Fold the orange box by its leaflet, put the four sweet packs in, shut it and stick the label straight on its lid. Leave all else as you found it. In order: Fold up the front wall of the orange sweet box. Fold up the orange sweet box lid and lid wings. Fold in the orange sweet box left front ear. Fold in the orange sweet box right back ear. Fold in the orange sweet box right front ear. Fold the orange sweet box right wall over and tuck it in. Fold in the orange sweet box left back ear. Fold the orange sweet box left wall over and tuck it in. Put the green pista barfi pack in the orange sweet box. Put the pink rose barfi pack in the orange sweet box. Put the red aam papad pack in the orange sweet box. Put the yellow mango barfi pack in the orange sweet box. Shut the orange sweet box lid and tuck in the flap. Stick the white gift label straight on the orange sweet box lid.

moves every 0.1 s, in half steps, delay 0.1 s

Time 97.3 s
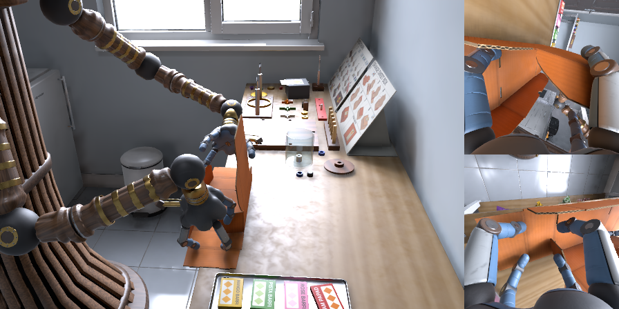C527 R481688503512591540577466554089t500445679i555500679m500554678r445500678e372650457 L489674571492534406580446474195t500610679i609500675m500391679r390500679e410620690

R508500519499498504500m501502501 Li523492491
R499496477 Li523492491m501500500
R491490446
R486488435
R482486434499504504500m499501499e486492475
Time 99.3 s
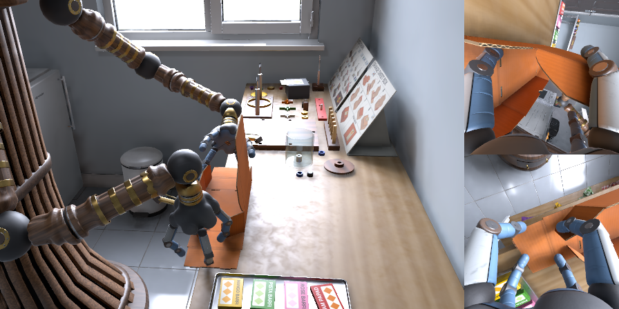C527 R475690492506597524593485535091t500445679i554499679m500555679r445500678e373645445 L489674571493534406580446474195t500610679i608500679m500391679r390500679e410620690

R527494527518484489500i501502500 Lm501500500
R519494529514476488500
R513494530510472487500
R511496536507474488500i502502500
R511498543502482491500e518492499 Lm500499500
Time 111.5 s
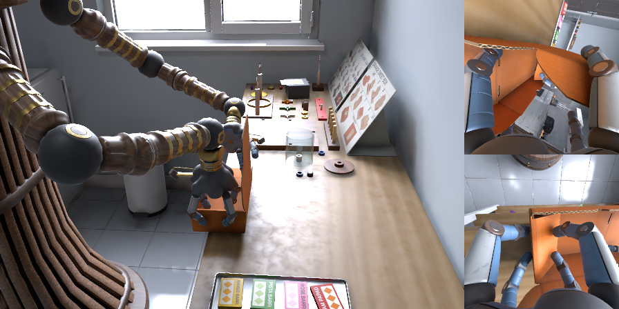C527 R483685520501599515578489562069t500454677i542501677m500543677r457500677e427586426 L491672571490534406583451473195t500610679i610500679m500391679r390500679e413618690

R498512499478500503500i499499500
R498510499480500503500
R500508497484500501500e529488534 Li526490487
R498508496486500502500 Lt500501500
R498506496486500502500 Lt500501499
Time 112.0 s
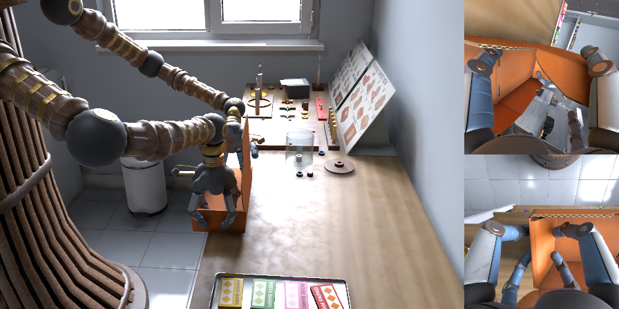C527 R483688519499600497578503563067t500455677i542500677m500542676r458500677e436582436 L491672571490534406583451473195t500609679i610500679m500390679r390500679e413618690

R498506496484500501500
R500506497487500500500
R500504497492500501500 Li526490485
Li527490484
R498500499
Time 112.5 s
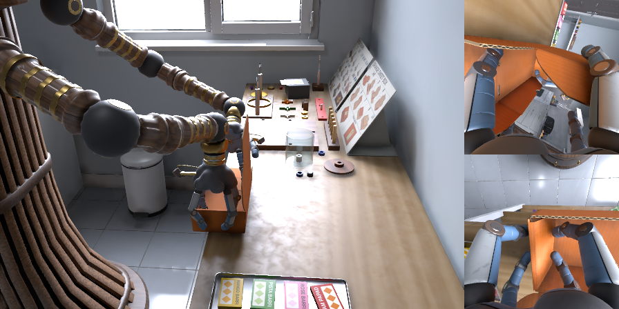C527 R483689518498599485578511562067t500455677i541500677m500542676r458500677e441581442 L491672571490534406583451474195t500611678i609500680m500390679r390500679e413618690

hold
hold
hold
Li527491485
Lt500499501
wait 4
Li526490485m500500501
R498502496 Li527490485
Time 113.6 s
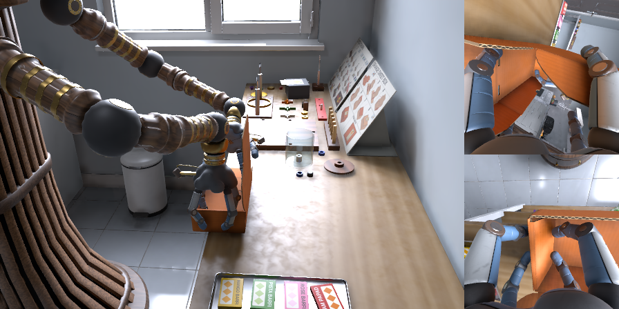C527 R483689518498599485578511562067t500455677i541500677m500542676r458500677e441581442 L491672571490534406583451473195t500610679i610500679m500390679r390500679e413618690

R499502494497500500500 Li527490485
R499502494 Li527490485
R500502497 Lt500500499m500502501
R500504497498500499500 Lm500503500
R501504496
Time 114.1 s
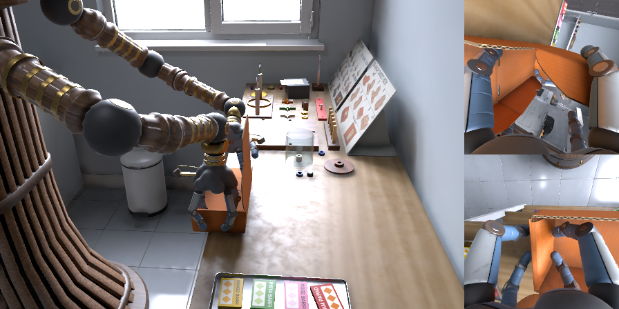C527 R483690518498599484578512562067t500455677i541500677m500541676r458500677e441581443 L491672571490534406583451473195t500610679i610500679m500389679r390500679e413618690

R499502494497500500500
R499502494
R499504494497500500500
Lm501500500
R500504493500500500500 Lt500500501
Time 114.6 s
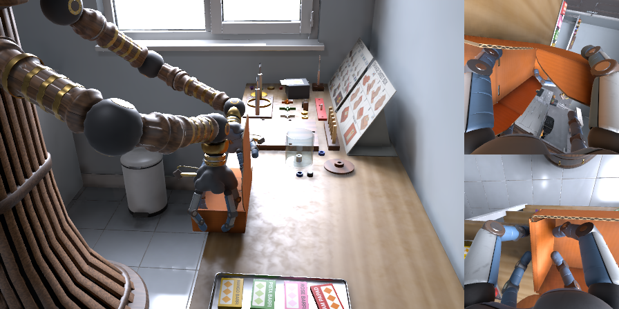C527 R483690517498598482577513562067t500455677i542501677m501542677r458500677e441581443 L491672571490534406583451474195t500610678i610500679m500391679r390500679e413618690

R500504490513500500500 Lm501499500
R498504489527500497500e457512441
R498502486535500496500e444518431
R497500488535502496500
R497500490536502495500t500501500i497499499m499497500r502500500
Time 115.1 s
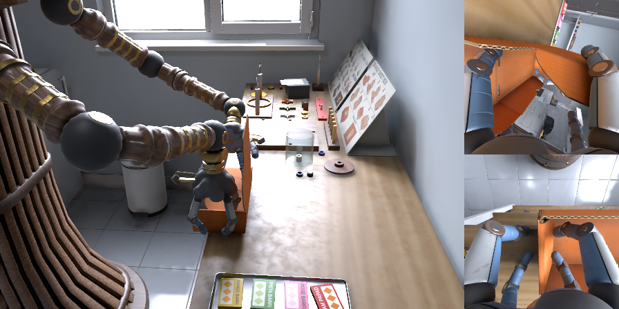C527 R483691516500600506578496563068t500455677i542501677m501543677r458500677e430585429 L491672571490534406583451474195t500610679i610500679m500390679r390500679e413618690

R499500492538500496500t500504499i494499498m499494499r505500499
R500500490538500496500t500505499i492499498m499492498r506500499
R502500491535500496500t500505499i492499498m499491498r507500499
R500500493522500497500t500505499i491499497m499490497r507500498e461522479 Lm500501501
R501498496506500499500t500505499i490499497m499490497r507500498
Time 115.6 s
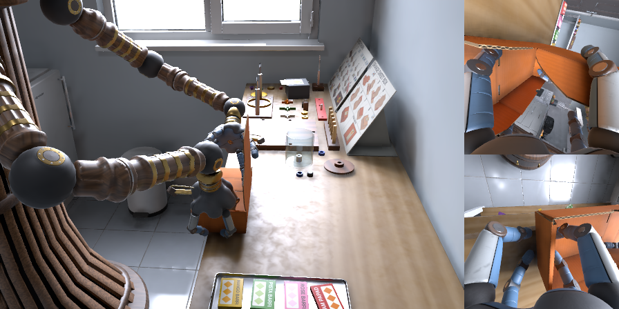C527 R483691516503593535577475559056t500462676i537501676m501538677r466500675e413594418 L491672571490534406583451474195t500610679i610500678m500390679r390500679e413618690

R500498500486500502500t500506499i489499497m499489496r507500498
R500500503472500501500t500506499i489499497m499488496r507500498
R500500503466500502500t500506499i489499496m499488496r507500498 Lt500500499i526490486m501502500
R500500500465502504500t500505499i488499496m499487496r507500498
R500502497462502504500t500505498i487499495m498487495r507500498
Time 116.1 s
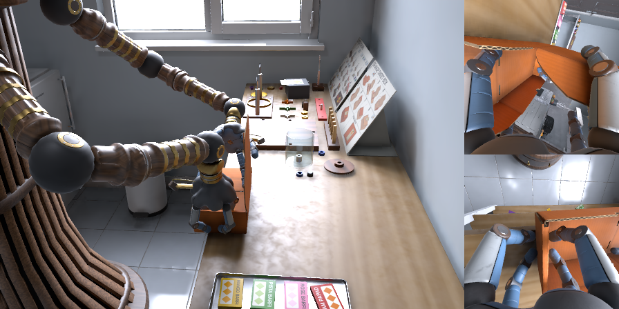C527 R483691516501599517577488562041t500470675i530502675m502530675r475500673e422589423 L491672571490533406583451474195t500610679i610500679m500391679r390500679e413618689

R501504496465500504500t500505498i487498495m498487495r507501498e566468562
R500504493476500502500i486497495m497486495r507501497
R499504492t500504499i486496494m496486494r508501496
Rt500505498i485496493m495485493r509502495 Lt500499501
R498506489t500506498i485496493m495484493r510502495
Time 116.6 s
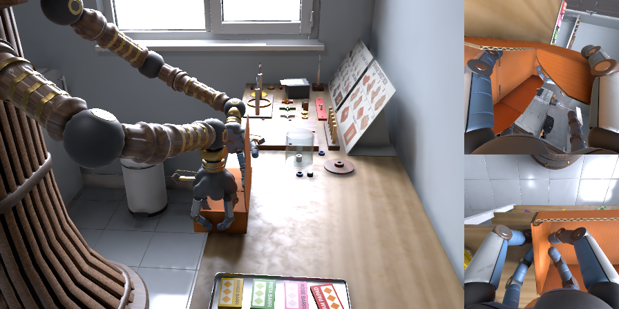C527 R484690517499600498578502563035t500473674i527504675m505528675r477498673e434583434 L491672571490533406583451474195t500610678i609500679m500391679r390500679e413619689

Rt500506497i484496492m495483492r511502494
R499506492492500501500i483496491m495482491r512502493 Lm500499500
R500506493483500502500t500507496i482496491m495482491r513502493
R499504494476500502500t500507496i483496491m495482491r513502493
R500504497474500501500t500507496i484496491m495484491
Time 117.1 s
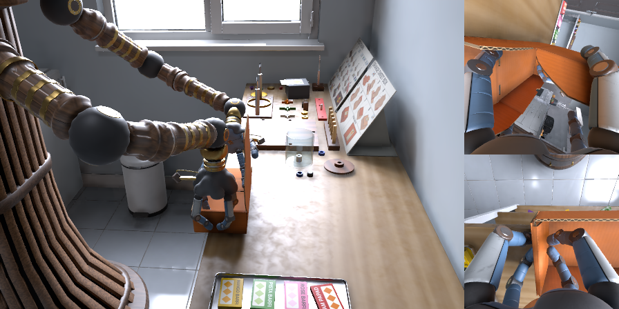C527 R484691516498599489577508563025t500477672i521504672m504521672r480498672e438582439 L491672571490533406583451474195t500610679i609500679m500389678r390500679e413618689

R498502499i486496492m496486492r512502493 Lm500501501
R497500498506500499500t500509497i486497493m497485493r515502492 Lm500502501
R496498495524500498500r514502493
R498498493530500497500i488498494
R498498493530500497500i487498492m497488492e452516444 Li527490486
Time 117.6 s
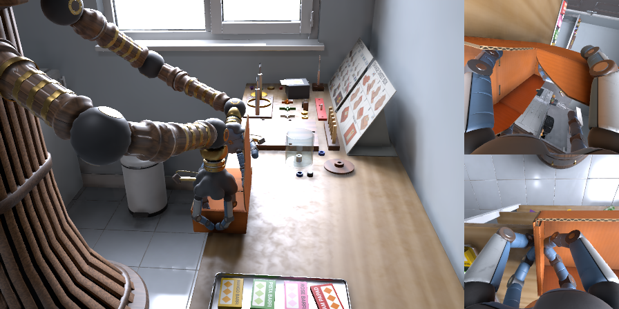C527 R483691516499600495578504563013t500482671i514502670m503514670r485498670e437583437 L491672571490533406583451473195t500610679i609500679m500390679r390500679e413618689

R498498493532500497500m497487492r511503494
R499498494532500497500m497487491r510503494 Li527490485m500502500
R499498494532500497500t500504498r510504494
R499498494532500497500i486497490m497486490r510505494
R499498494532500497500t500503498r509507495e442532464 Lt500501500i528490485
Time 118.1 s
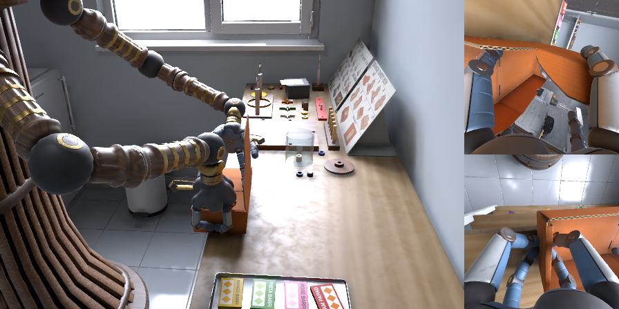C527 R483691515502597523577484561012t500483671i515503671m503515671r486496670e422589423 L491672571490533406583451474195t500610679i609500679m500391679r390500679e413618690

R498498496527500497500i485496489 Li528490485
R500496497i484496489m496484489r509508496
R500496500498502499500t500502499i483495488m495483488r508509496
R500496503482500501500
R501498506470500503500r508510496 Li528490484m500500501
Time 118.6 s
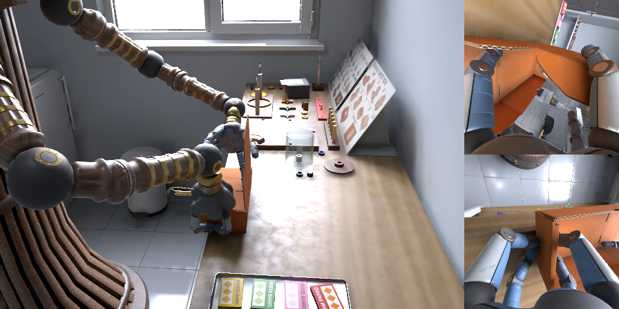C527 R483691515503595532577477559013t500483671i516504671m504516672r486495670e414594418 L491672571490533406583451474195t500611679i610500679m500391679r390500679e413619690

R501498506466500502500i483495488
R499498504465500504500r508511496e569462554
R499498504465500504500i485496489m497485489
R500498503473500503500r507511495
R499498502486500502500i486497490 Lt500499500
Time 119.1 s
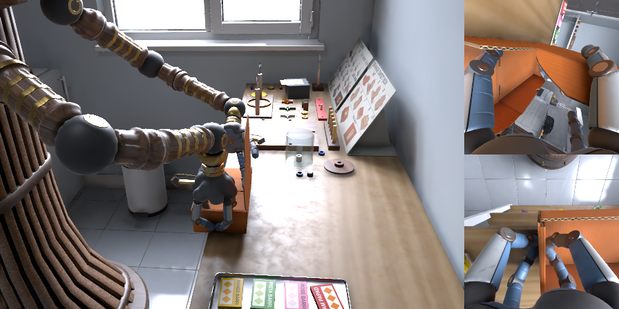C527 R484691516499600498578501563012t500482671i514503669m503514670r486497671e434583433 L491672571490533406583451473195t500611679i609500679m500390679r390500679e413618689

Rr507511495
Lm501501500
Li529490483
Rt500502499i492498495m499492495r504504498 Lm501501500
Rt500501500i499500500m500499500r500501500
Rt500499500i501500500m500501500r499500500
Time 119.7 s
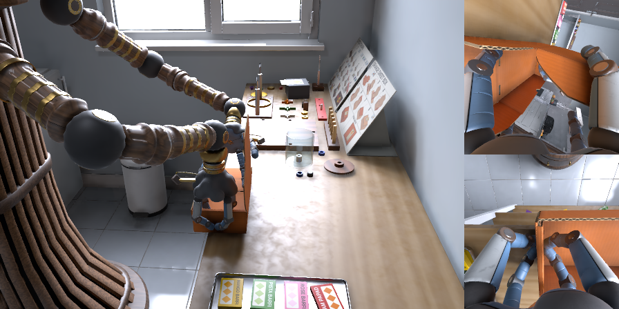C527 R484691516499600497578503563013t500482672i514503670m503514670r486496671e435583434 L491672571490533406583451474195t500610679i610500679m500390679r390500679e413618689

Rt500498500i501500500m500501500r498501500
Rt500497500i502500500m500502500r498501500
Rt500497500i502500500m499502500r497501500
Rt500487503i514498504m498514504r484502504
Rt500480505i526497506m497527506r475502506
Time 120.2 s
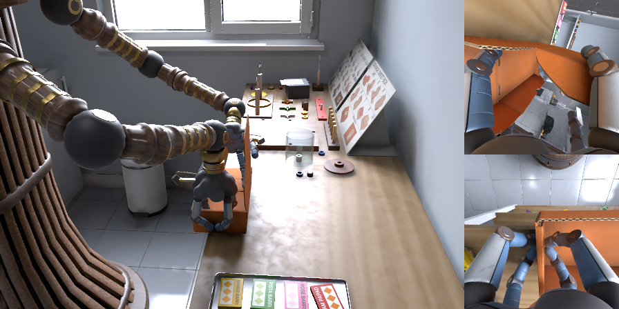C527 R483691516499600497578503563019t500478672i517503670m503517671r483497671e435583434 L491672571490533406583451474195t500610679i610500678m500390679r390500679e413618689

Rt500483505i523498506m498524506r478502506
Rt500489503i515499504m499515504r486502504
Rt500495502r493501502
Rt500497501i503499502
R498486499501500498500
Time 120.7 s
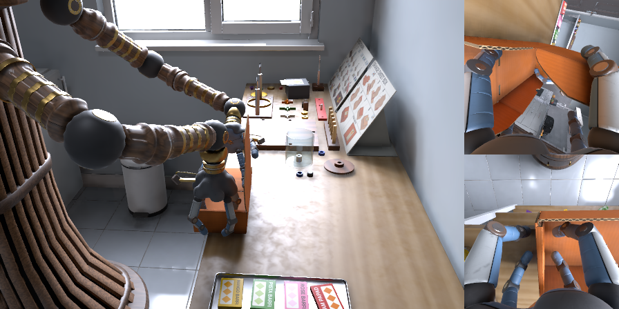C527 R483691515499600497578503563067t500457678i543501678m501544678r457500678e435583434 L491672571490533406583451474195t500610679i610500678m500390679r390500679e413618689

R500458497 Li528490485
R500432497503500500500i501500500e500460480
R501416496504500501500m499501501
R500426483504500501500
R500460463m500501500 Lm499500500
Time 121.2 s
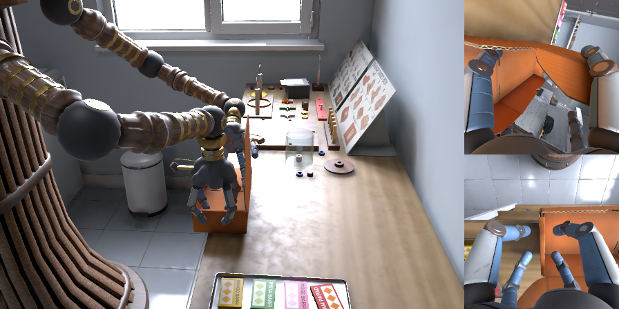C527 R484678515500600499578501563069t500455679i545500679m500544679r456499678e434576430 L491672571490533406583451474195t500610679i610500679m500390679r390500679e413618690

R500488460
R498498479
hold
R499500502500500500500 Lm501500500
Li528490484
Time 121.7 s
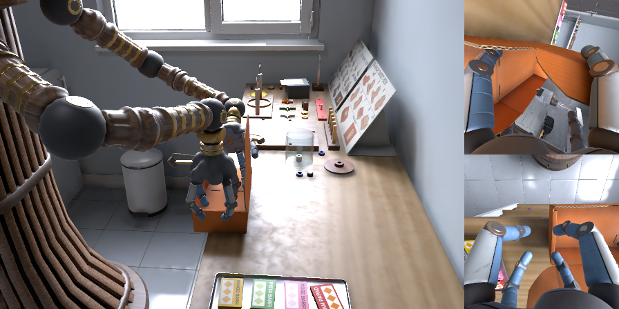C527 R484672508500600500578500563070t500455679i545500679m500545679r456500678e430573424 L491672571490533406583451474195t500610679i610500679m499390679r390500679e413618690

R502502497500498500500
R506510492500496500500
R506516492500496500500e504502505 Lt500501499m501501500
R504514495
R500512497
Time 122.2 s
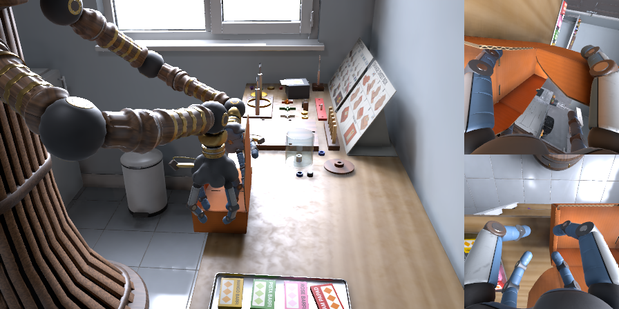C527 R485674507499600500576500565070t500455679i545500679m500545678r456500678e430573424 L491672571490534406583451474195t500610679i610500679m500390679r390500679e413618690

R500518497
R500522497m500501501 Lt500499501
R500526497 Li527490484
R498528496m500502502
Ri500503502m500503503
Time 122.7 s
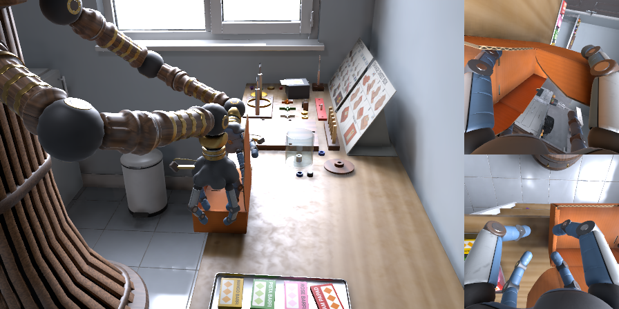C527 R485675508500600503576498565068t500455679i545498677m499543677r456500678e429574424 L491672571490533406583451474195t500610679i611500678m500391679r390500679e413619689

R498524493i500504503 Lt500499500
R499518494m501504504 Li526490486m500500501
R499512494i500505503
R498506496i500505503m501505504
R498500496
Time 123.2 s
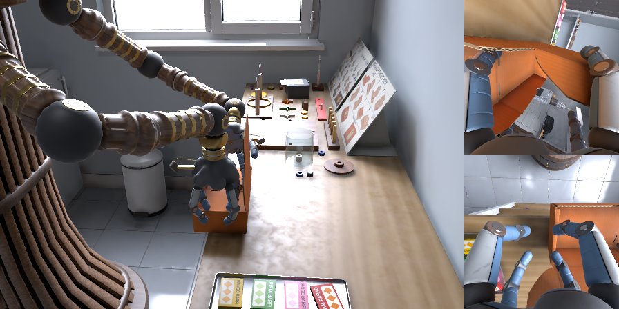C527 R485675507500600503576498565069t500455679i545499679m500544679r456500678e429574424 L491672571490533406583451473195t500609679i610500678m500389679r390500679e414619689

R498490499
R499486504t500496500i504503500m499508501r495500500
R499488514496500499500i504499499m499505499 Lt500501500i527490486
R499494522494500501500i503497498m499501498e524494525 Lm500502500
R501498523494500501500t500495500i505497498m500502498r495500500e527494530
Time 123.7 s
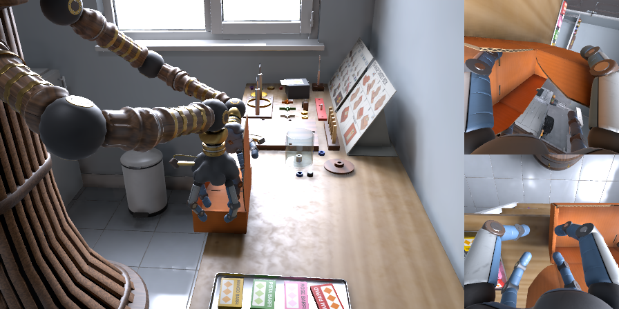C527 R485672509500600500576501565080t500452679i548502680m500551681r452500679e432572426 L491672571490533406583451473195t500610679i610500678m500390679r390500679e413618690

R503502522e523498527
R502504521496500499500t500493500i507499500m500506499r493500500
R500518520t500496500i504500500m500504499r496500500
R499542514497500500500t500495500i506500500m500506500r494500500 Lt500499501
R498562509
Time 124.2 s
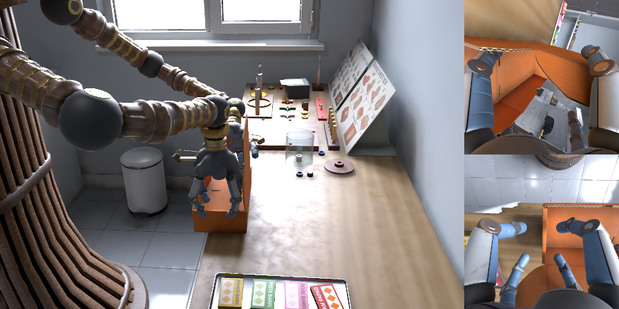C527 R486675515499600496576503565091t500444679i555500679m500555678r445500679e436574433 L491672571490533406583451474195t500610679i610500679m500391679r390500679e413618690

R499566504e501538518 Lm500499500
R499560502t500499500e501530516
R498546499
R498534499 Lt500500499
R497522500
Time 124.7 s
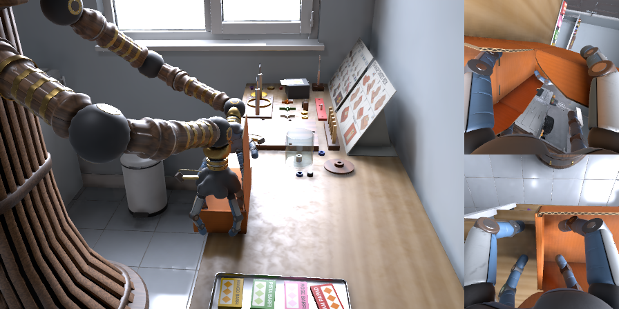C527 R486690516499600495576504565098t500442679i559500679m500559679r441500679e437581436 L491672571490533406583451474195t500609680i610500679m500389679r390500679e413618690

R500514500 Lt500501499m501501500
R498514499
R497516498 L501506506
R498516496i500501501 L501496516
Rm501503501 L502488531i525490487m500501501
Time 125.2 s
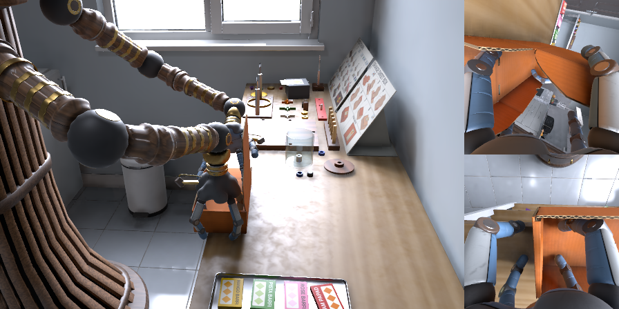C527 R486693516500600497576502565096t500441679i558499678m500557678r441500679e436584436 L491672571490533406583451473195t500610678i611500678m500390679r390500679e413618689

Ri500502502m500503502 L505488551
R497514498 L507488568i517494490
Rm500504502 L506486582i511495492m499500500
L508482593i506495495
Ri501503502m501505502 L507480598i497500501
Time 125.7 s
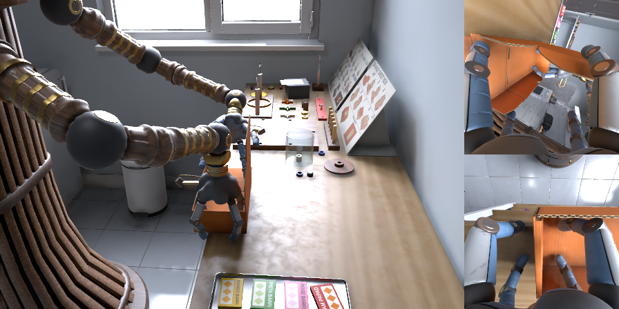C527 R486693516499600498576502565096t500441679i558499678m499557678r441500679e435584436 L492668585489533406584453474195t500610678i628492671m500391679r390500679e410614695

Rm501506503 L506482576i486507508
Ri501504502 L503488537i482509509
Li486507507
Rm502507502 L498500496i492503504
Ri502504501
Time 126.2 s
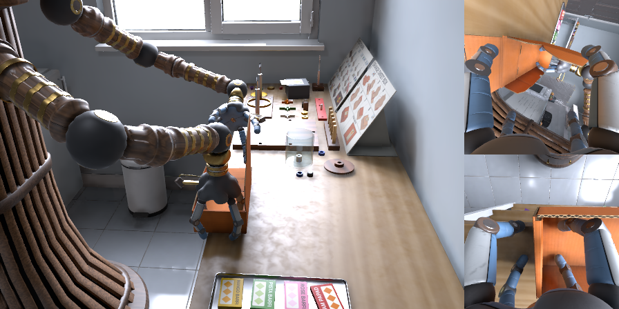C527 R486693516499600498576502565096t500441679i558499679m499557679r441500679e435584435 L493664601490534406585454474195t500610678i614499678m500391679r390500679e407610700

Rm501508502
Ri502504501 Lt500498501i497501500m500501500r502500500
L499496504498488506500t500496502i494501502m500505502r506500502
Ri502505501m501509502 L500494510494474511500t500498500i499500499m500501499r501500499
L498494513492468514500t500498501i497500501m500504501r503500501
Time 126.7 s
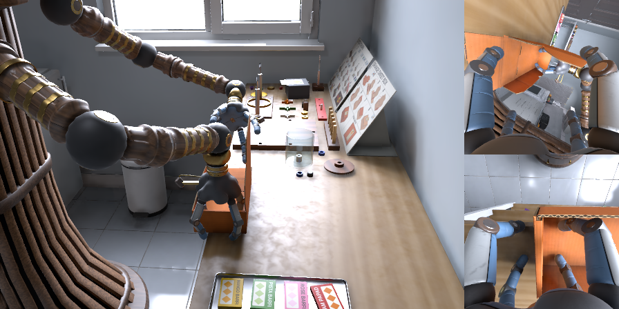C527 R486693516499600498576502565096t500441679i559499679m500557679r441500679e435584435 L494664602497532405589457483194t500607680i606500680m500394680r394500680e401612702

Rm501510502 L498494513492468517500t500491502i486500503m500513503r513500503
L499494512492468517500t500498499i499500499m500501499r501500499
L499494512492468517500t500496501i494500502m500507502r507500502
L499496512494470518500t500504498i506500497m500494497r494500497
Rm502510502 L499494512494470518500t500499500i499500500m500502500r502500500
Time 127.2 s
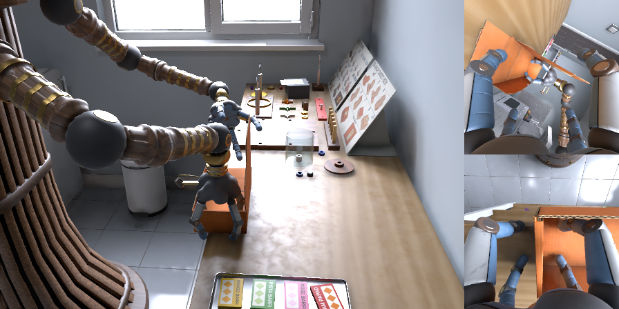C527 R486693516500600498576502565097t500441679i559500679m500558679r441500679e435584435 L494663606519527406595471511182t500602680i600500681m500401681r400500681e388615705

L499494512493470520500t500490502i486500502m500514502r514500502
Rm502511502 L499494512493470520500t500497500i500500499m500500499r500500499
L499494512493470520500t500497500i499500500m500501500r501500500
Ri502505501 L499494512493470520500t500494500i494500501m500506501r506500501
Rm501511502 L500494510493472520500t500500498i502500498m500498498r498500498
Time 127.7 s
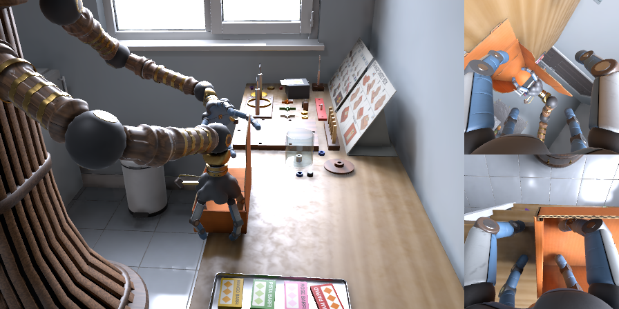C527 R486693516500600498576502565097t500441679i559500679m500558679r441500679e435584435 L495661610543527414590493543171t500596681i595500681m500406681r405500681e374612710

L498492509493472520500t500497500i496500500m500505500r505500500
Rm501512502 L497492510493472520500t500503498i507500497m500494497r494500497
L496492509495472521500t500499500i502500499m500498499r499500499
L496492509493472522500t500492501i492500501m500508501r508500501
L496492509493472522500t500497499i498500499m500503499r503500499
